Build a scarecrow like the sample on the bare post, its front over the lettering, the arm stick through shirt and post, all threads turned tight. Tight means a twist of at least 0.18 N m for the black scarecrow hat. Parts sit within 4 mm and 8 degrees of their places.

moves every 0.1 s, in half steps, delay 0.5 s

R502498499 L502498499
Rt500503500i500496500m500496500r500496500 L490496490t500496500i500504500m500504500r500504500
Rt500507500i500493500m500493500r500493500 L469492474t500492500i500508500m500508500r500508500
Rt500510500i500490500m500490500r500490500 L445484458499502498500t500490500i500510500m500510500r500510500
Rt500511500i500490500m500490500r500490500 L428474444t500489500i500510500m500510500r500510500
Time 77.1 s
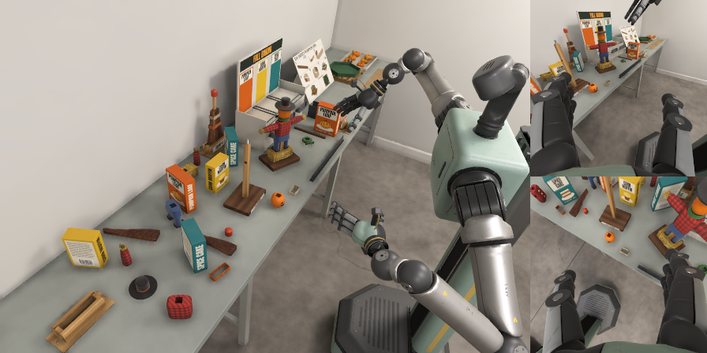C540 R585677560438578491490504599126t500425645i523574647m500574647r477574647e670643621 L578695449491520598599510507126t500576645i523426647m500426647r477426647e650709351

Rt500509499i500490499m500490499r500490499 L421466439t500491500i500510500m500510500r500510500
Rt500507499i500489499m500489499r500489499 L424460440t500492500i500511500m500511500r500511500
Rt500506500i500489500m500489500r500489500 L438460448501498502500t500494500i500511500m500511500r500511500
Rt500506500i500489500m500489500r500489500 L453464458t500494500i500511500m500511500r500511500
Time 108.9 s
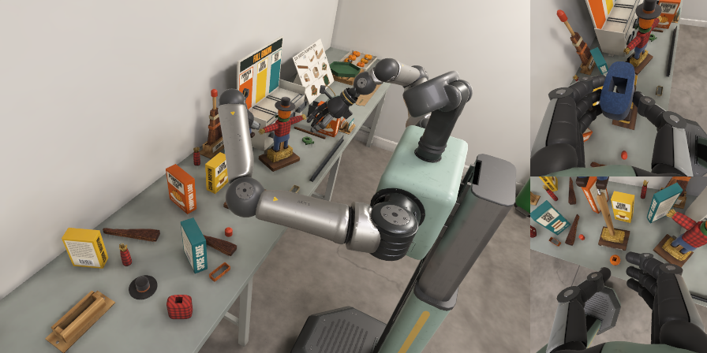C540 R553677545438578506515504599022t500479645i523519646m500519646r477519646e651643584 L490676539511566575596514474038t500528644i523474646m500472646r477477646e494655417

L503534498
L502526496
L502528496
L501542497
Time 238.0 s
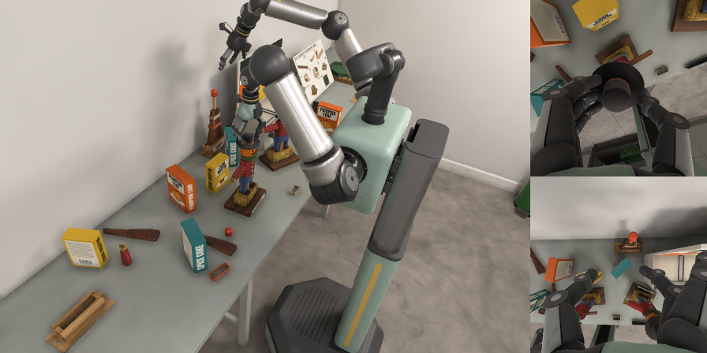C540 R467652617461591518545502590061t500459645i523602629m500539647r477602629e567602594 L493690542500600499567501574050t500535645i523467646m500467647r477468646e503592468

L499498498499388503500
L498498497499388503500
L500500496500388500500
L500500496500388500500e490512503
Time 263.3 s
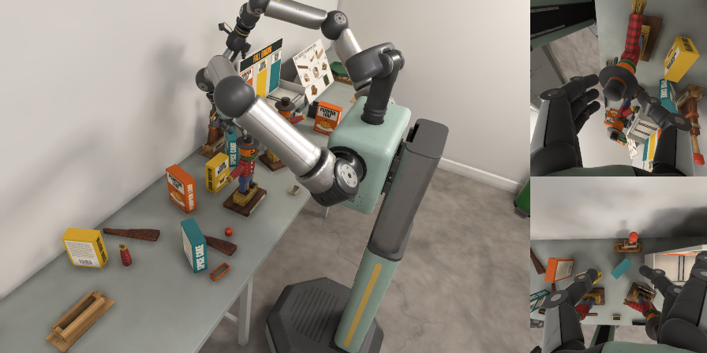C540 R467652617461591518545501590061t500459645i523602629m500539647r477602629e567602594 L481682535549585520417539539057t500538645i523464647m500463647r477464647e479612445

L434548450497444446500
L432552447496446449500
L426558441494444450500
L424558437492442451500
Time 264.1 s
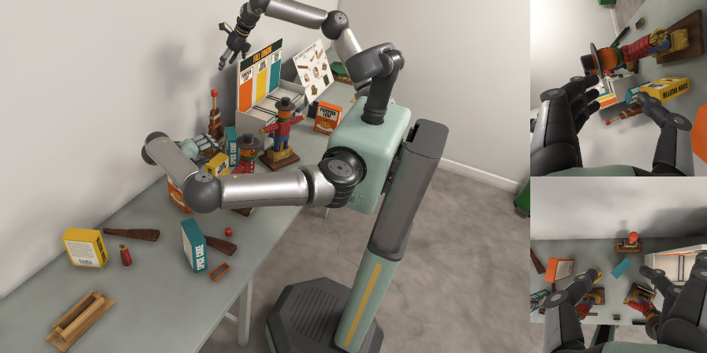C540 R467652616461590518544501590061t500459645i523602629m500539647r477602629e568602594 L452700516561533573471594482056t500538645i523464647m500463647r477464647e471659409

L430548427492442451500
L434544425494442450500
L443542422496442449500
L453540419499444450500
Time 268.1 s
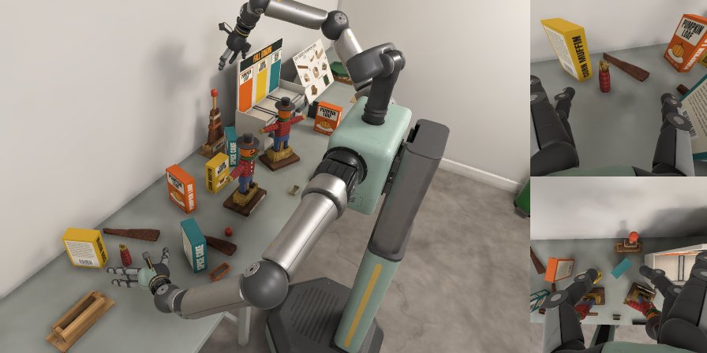C540 R467652616461591518545501590061t500459645i523602629m500539647r477602629e567602594 L411745439447533578583500556125t500573646i523397629m500429647r477398630e506670366

L471512522497498499500t500494500m500511500
L481518518t500494500m500511501
L493510511t500493499m500512500
Lt500492499m500512500
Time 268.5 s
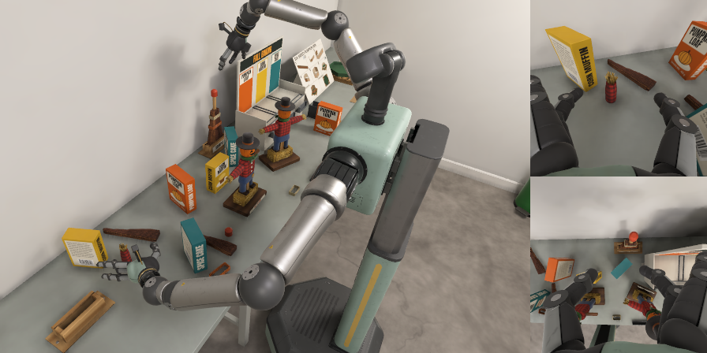C540 R467652616461591518545501590061t500459645i523602629m500539647r477602629e567602594 L402742442447533578583499556101t500561645i523397629m500443646r477398629e505675368

Lt500491500m500512500
Lt500491500m500510500
Lt500491500m500505500
Lt500491500m500504500
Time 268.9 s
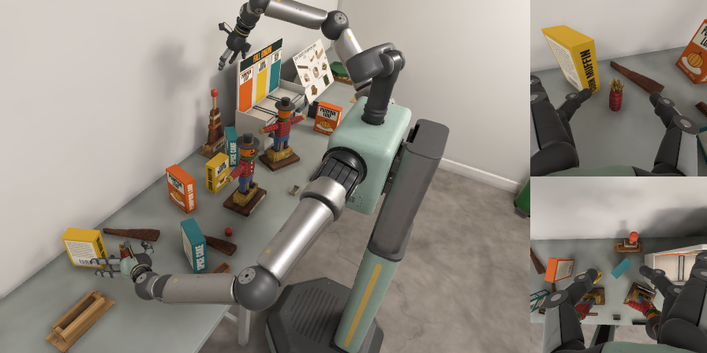C540 R467652616461591518545501590061t500459645i523602629m500539647r477602629e567602594 L397745446447535577582500557081t500555645i523397629m500455647r477398629e503681371

Lt500491500
Lt500490500
Lt500498500m500505499
Lt500491498i500503502m500516496r500503503
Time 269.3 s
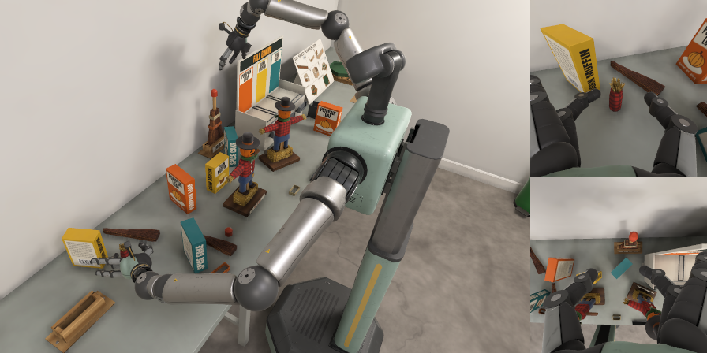C540 R467652616461590518545501590061t500459645i523602629m500539647r477602629e567602594 L397745446447535577582500557059t500544645i523397629m500467647r477398629e503681371

L503500501t500499500i500501500m500499500r500499500
L497514506t500496500m500496501
L490530515i500498498
L487542521i500499499e481544534
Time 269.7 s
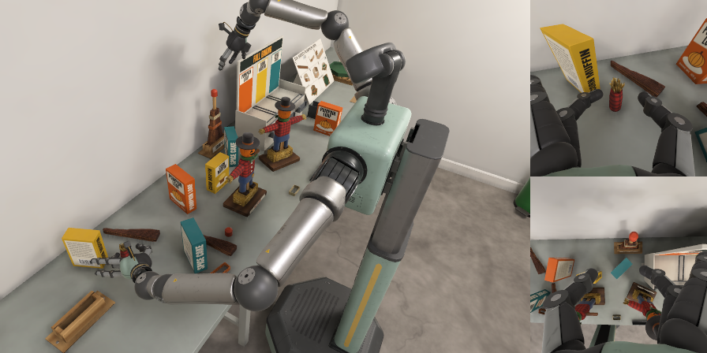C540 R467652616461591518545501590061t500459645i523602629m500539647r477602629e567602594 L397745446447535577582500557049t500537645i523397629m500470647r477398629e503681371

L486548527501500502500i500499500m500501500e477546541
L484544528t500496500m500505500
L487538526t500493500m500509500
L493520516t500490500m500506500
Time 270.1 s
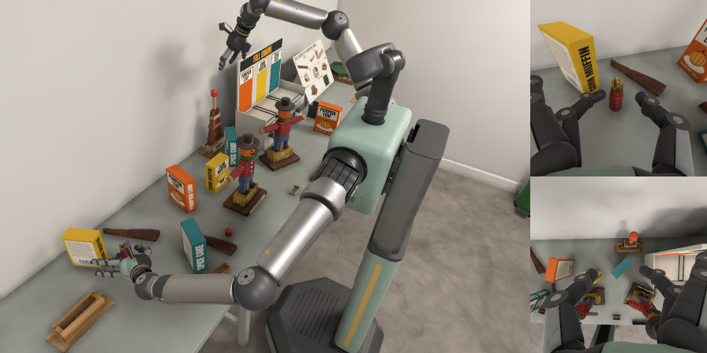C540 R467652616461590518545501590061t500459645i523602629m500539647r477602629e567602594 L396749447447535577582500557045t500533645i523398629m500471646r477398630e502685374

Lt500490500m500505500
L503498501t500495500m500505500
Lt500496500m500504500
Lt500494498i500501501m500512496r500500499
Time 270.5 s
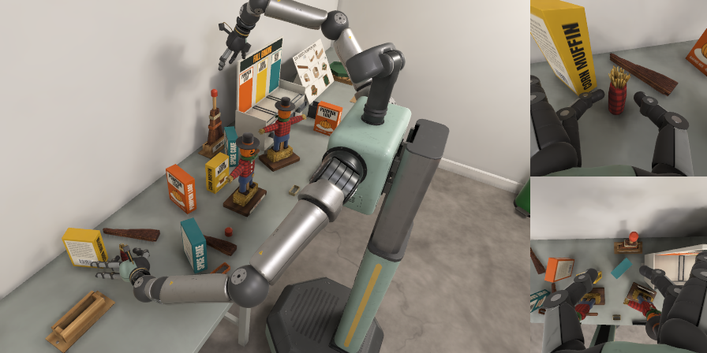C540 R467652616461591518545501590061t500459645i523602629m500539647r477602629e567602594 L392760453447534578582500557036t500529645i523397629m500476647r477399631e498694382

Lt500484494i500504503m500524489r500503502
Lt500480491i500507506m500531485r500506505
Lt500481492i500507505m500527487r500506505
L502494499t500480492i500506505m500529487r500505503
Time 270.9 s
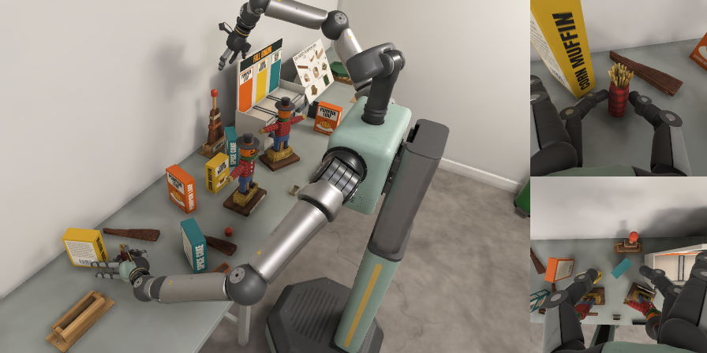C540 R467652616461590518545501590061t500459645i523602629m500539647r477602629e567602594 L391760454446534577582500557027t500523645i523397629m500478647r477399631e497695383

L501476497t500479492i500506505m500530486r500504503
L499452494i500507504m500531486
L494428485i500506504r500505503
L487408473i500505503m500530486r500502501
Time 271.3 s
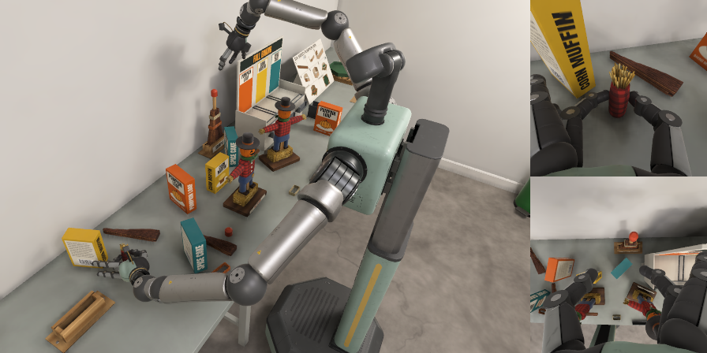C540 R467652616461591518545501590061t500459645i523602629m500539647r477602629e567602594 L391760454446534577582500557023t500522644i523404635m500481646r477407637e497695383

L482396464i500507504
L480392461t500480492i500506503m500529487r500502501
L480390461r500504502
L478390462i500504502
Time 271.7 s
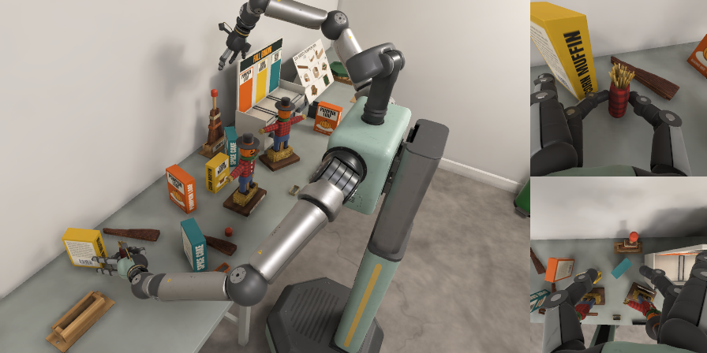C540 R467652616461591518545501590061t500459645i523602629m500539647r477602629e567602594 L390751452446534577582500557023t500522644i523411640m500481646r477410640e498690379

L478390462t500481492i500504502r500504502
L480392461i500504502m500528487r500504502
L481392463
L482396462r500504502
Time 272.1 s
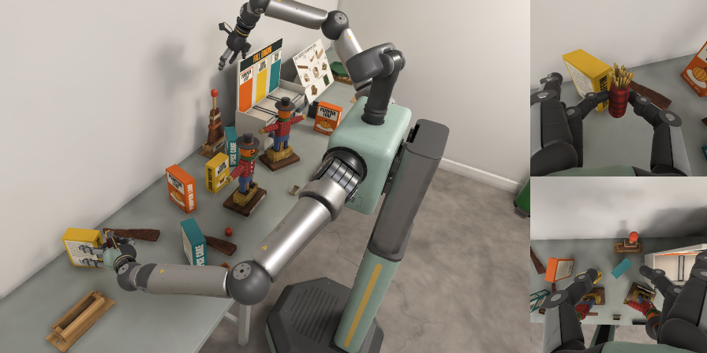C540 R467652616461591518545501590061t500459645i523602629m500539647r477602629e567602594 L386729444446534577582500557023t500522644i523417643m500481646r477414641e499678373

L487414470
L490434478
L496462489
hold
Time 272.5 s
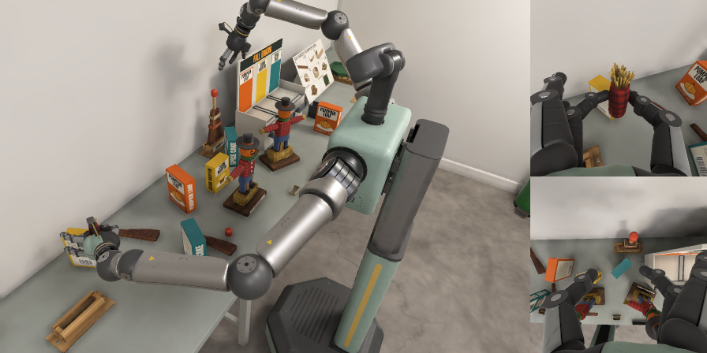C540 R467652616461591518545501590061t500459645i523602629m500539647r477602629e567602594 L380703434446534577582500557023t500522644i523421645m500481646r477419644e498669371

hold
hold
L505496501 B498496500
B495489500
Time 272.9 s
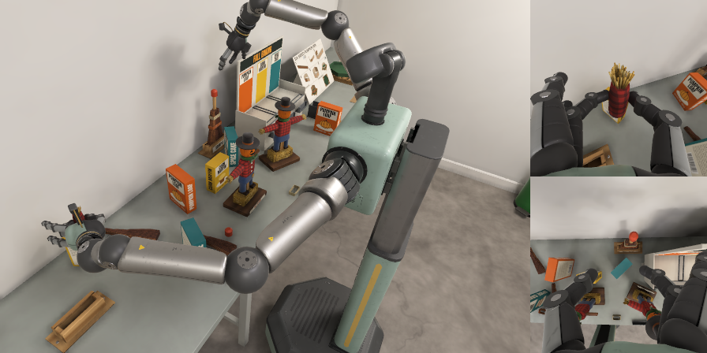C540 R467652616461591518545501590061t500459645i523602629m500539647r477602629e567602594 L378691429447534577582500557023t500522644i523421645m500481646r477421645e496666373

B492481499
B489473499
B485465499
B482458499
B479453498
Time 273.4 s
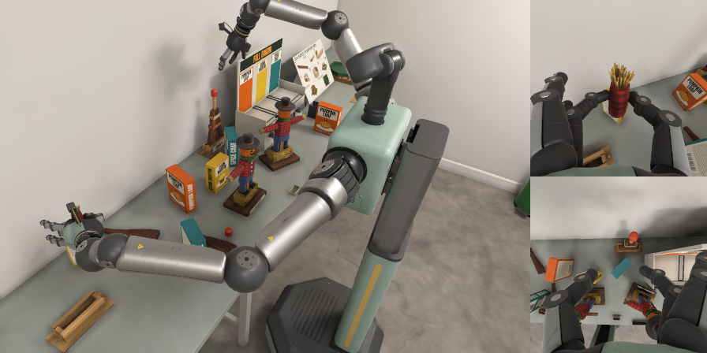C540 R467652617462591518544501590061t500459645i523602629m500539647r477602629e569602595 L378692430447534578582500557023t500522644i523421645m500481646r477421645e498666374

B477447498
B475443498
B474440498
B473437498
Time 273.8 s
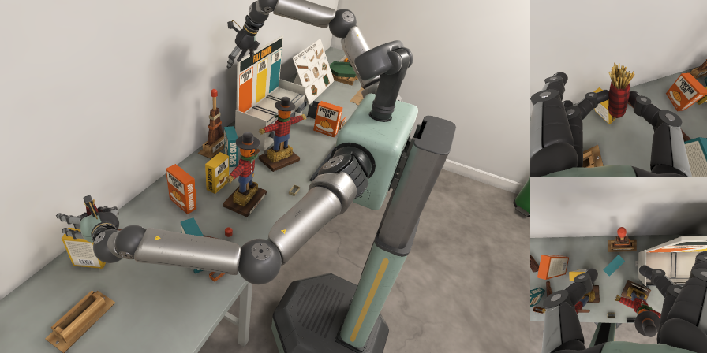C540 R481652628461591518545501589061t500459645i523602629m500539647r477602629e582602606 L392691441447534578583500556023t500522644i523421645m500481646r477421645e510666384

B473436498
B473437498
B472437498
B473439498
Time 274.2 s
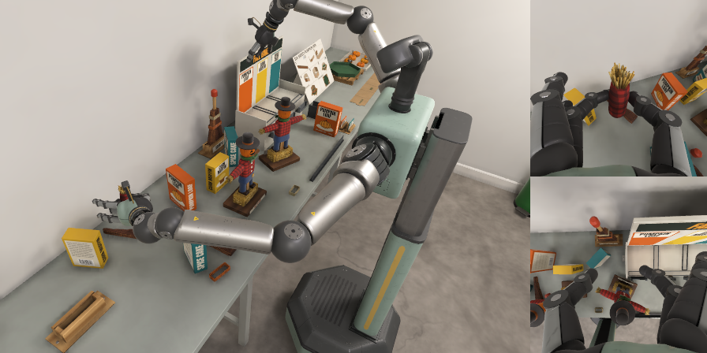C540 R500652642462591518545501589061t500459645i523602629m500539647r477602629e604602622 L410691456447534578583500556023t500522644i523421645m500481646r477421645e530666401

B475442498
B477446498
B479451498
B482458499
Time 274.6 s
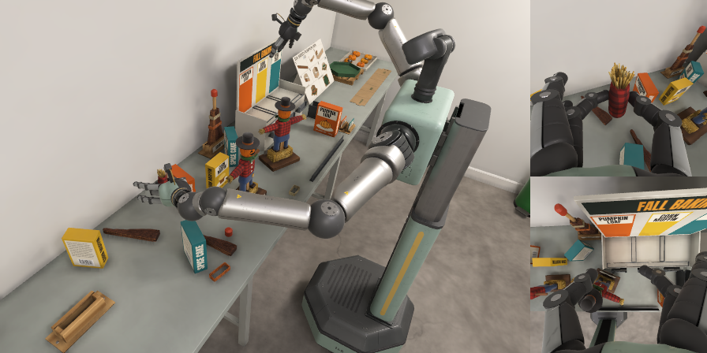C540 R528652664462591518546501589061t500459645i523602629m500539647r477602629e628602640 L436691479448534578583500555023t500522644i523421645m500481646r477421645e553666420

B485464499
B488471499
B491479499
B494488500
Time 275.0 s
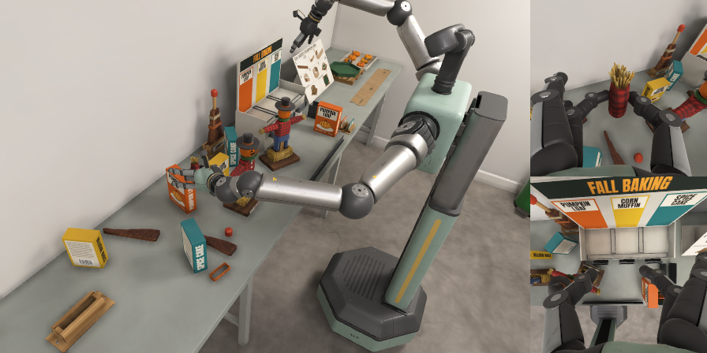C540 R550652681462590518546502589061t500459645i523602629m500539647r477602629e649602656 L457691496448534579584500555023t500522644i523421645m500481646r477421645e573666437

hold
hold
hold
hold
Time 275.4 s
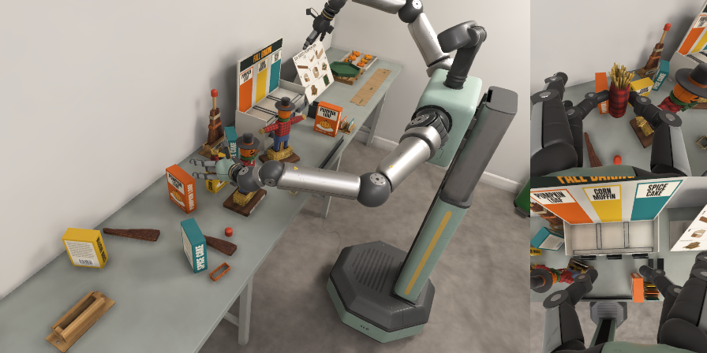C540 R561652689462590519547502588061t500459645i523602629m500539647r477602629e661602664 L468691504448534579584500555023t500522644i523421645m500481646r477421645e584666445

hold
hold
hold
hold
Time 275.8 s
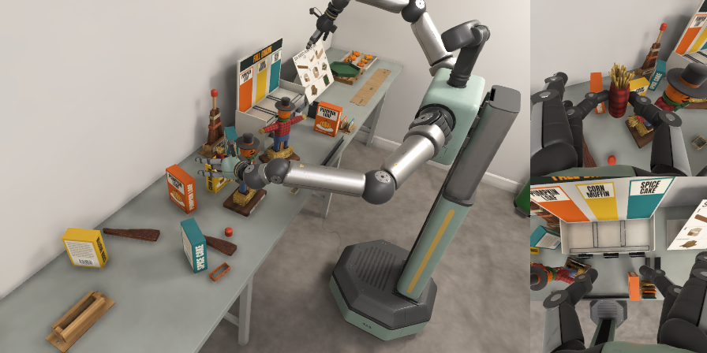C540 R562652690462591519547501588061t500459645i523602629m500539647r477602629e662602665 L469692505448534579584500555023t500522644i523421645m500481646r477421645e586666446

hold
hold
L520478526492498507500
L537456552482494517500
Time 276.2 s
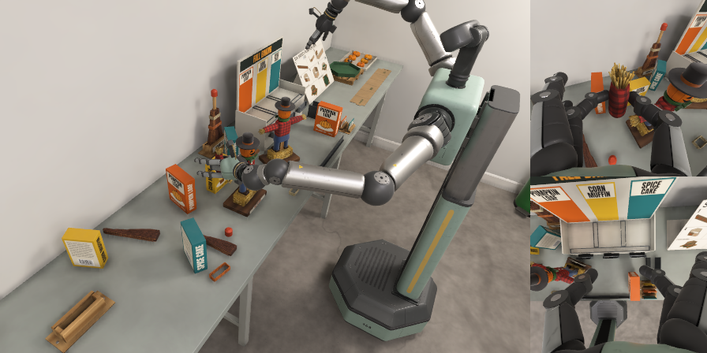C540 R563652690462590519547501588061t500459645i523602629m500539647r477602629e662602665 L469691505448534579584500555023t500522644i523421645m500481646r477421645e586666446

L550440570465490532500
L554434577453486543500
L552440578448482551500
L548452579447482552500
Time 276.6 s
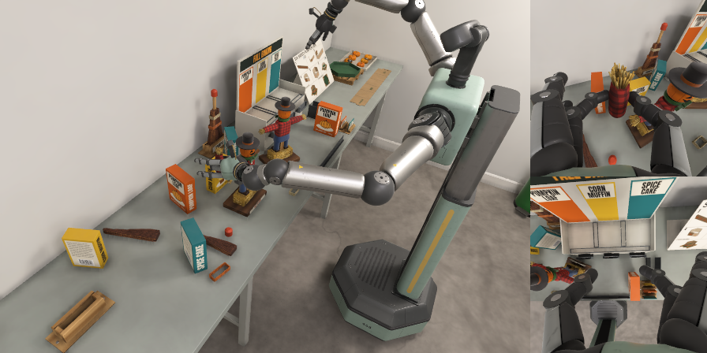C540 R562652690462591519547501588061t500459645i523602629m500539647r477602629e662602665 L469691506448534578584501555023t500522644i523421645m500481646r477421645e587665444

L548462579445484553500
L547470577443484554500
L550480582443482554500
L553488583447482552500e445572560
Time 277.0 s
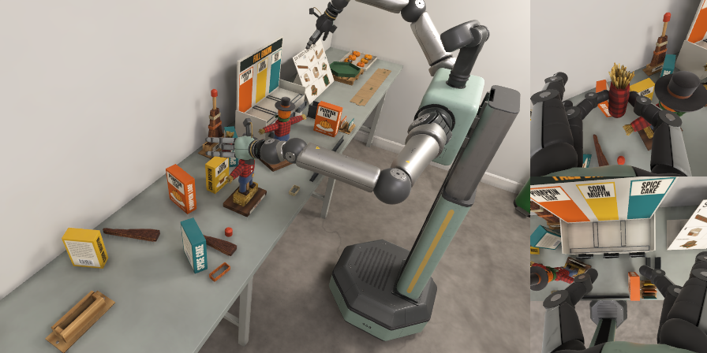C540 R563652690462590519547501588061t500459645i523602629m500539647r477602629e662602665 L479679520432539562573537557023t500522644i523421645m500481646r477421645e595656438

L541496562462486538500e461554548
L525502534477490520500e476532530
L516504519486494512500e487522517
L514504517490496510500
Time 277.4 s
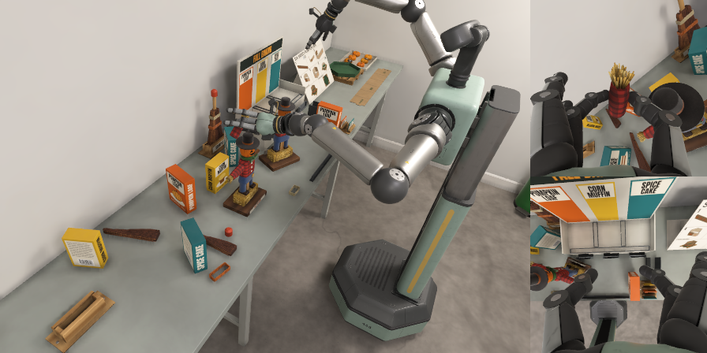C540 R562652690462591519547501588061t500459645i523602629m500539647r477602629e662602665 L488672537412529537543581539023t500522644i523421645m500481646r477421645e587665444

L516506519490498510500
L515504521489498513500
L513502522489496513500e474500531
L514502520488496511500e468500540
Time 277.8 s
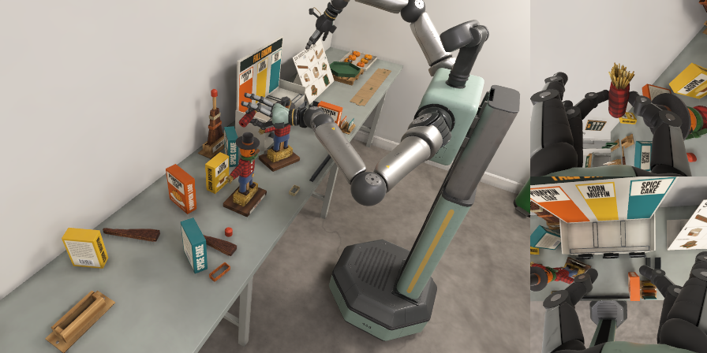C540 R562652690462591519547501588061t500459645i523602629m500539647r477602629e662602665 L495671549404514522518597518023t500522644i523422645m500481646r477421645e581673451

L514500520488496511500e461502553
L514506517490496510500e456502560
L514508517493496508500e462500562
L514512517e464510562
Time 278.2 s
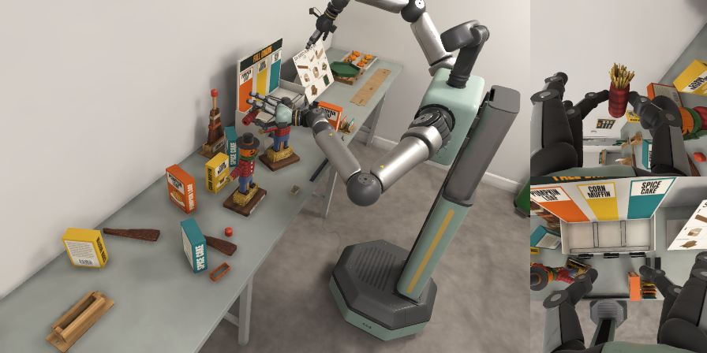C540 R562652690462590519547501588061t500459645i523602629m500539647r477602629e662602665 L497673553402509520512599512023t500522644i523422645m500481646r477421645e578674455

L514514520498498504500e473524562
L519514528496500505500e488562560
L520514526e511604554
L517518520498498504500e529622550
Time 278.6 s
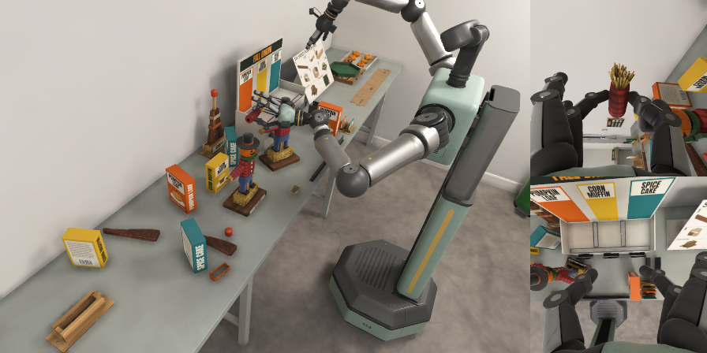C540 R562652690462591519547501588061t500459645i523602629m500539647r477602629e662602665 L500675557402503517504600504023t500522644i523422645m500481646r477421645e571674466

L512518514498496504500e536608546
L513516515498496504500e531582545
L526538533498498504500e539586556
L539570556e560608572
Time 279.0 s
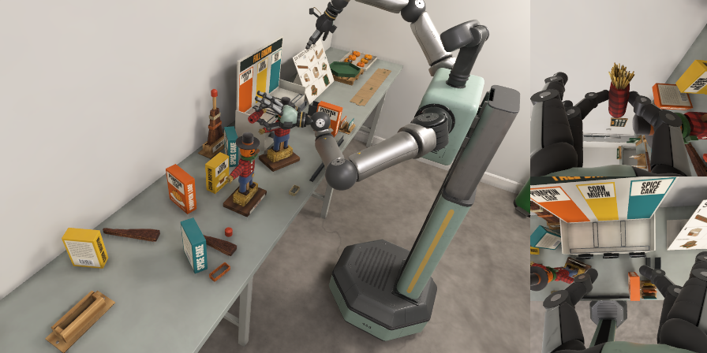C540 R562652690462591519547501588061t500459645i523602629m500539647r477602629e662602665 L503678562401502517502600502023t500522644i523422645m500481646r477421645e569687478

L543596563e584614569
L538606557e599604556
L526596533e593578529
L513580511e576554507
